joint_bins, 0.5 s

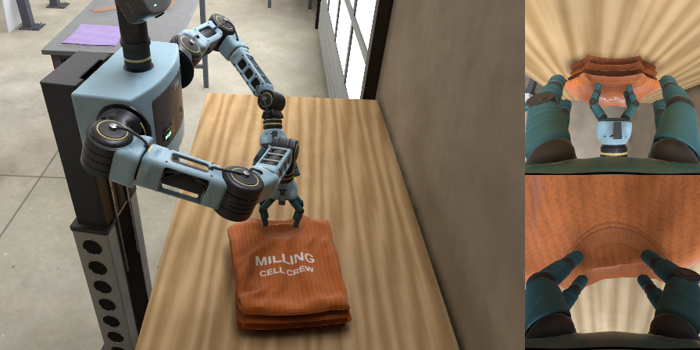R joints 71 0 -99 79 -110 85 76, 399 56 94, 2 -13 -99, -99 -12 -1, 70, tips 18 -43 131, 19 43 131, -19 43 131, -19 -43 131. L joints 53 87 -85 127 -78 34 37, 357 198 150, 17 -62 -76, 96 26 0, 112, tips 19 66 131, 19 -66 131, -19 -66 131, -19 66 131. Torso joints 790. Base. Camera 497 -970 1018, -12 79 -60, 99 17 3

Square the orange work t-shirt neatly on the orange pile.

127 127 124 126 126 123 111 160 128 128 128 128 128 128 128 128 128 128 128 128 128 128 128 128 128 128 128 255 128 128 128 128 128 128 128 128 128 128 128 128 128 128 128 128
